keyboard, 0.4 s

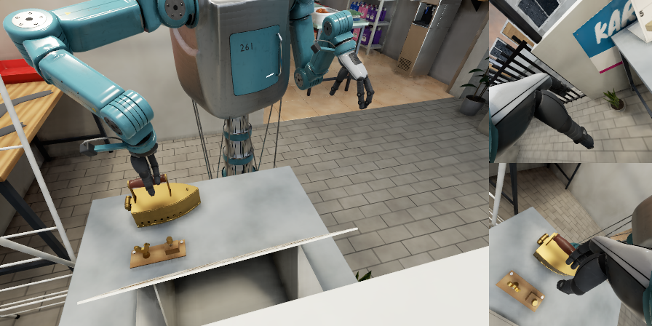R -233 449 447, 11 95 -29, -25 30 92, 38, tips 15 21 125, 21 74 125, 4 73 125. L 331 377 767, 0 100 0, -60 0 80, 96, tips 15 12 123, 21 -106 124, 4 -106 125. Base. Camera 618, -1 65 76, 100 1 0

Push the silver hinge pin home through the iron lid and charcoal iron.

R> d22 f31 s46 i8 e1 j3 x1
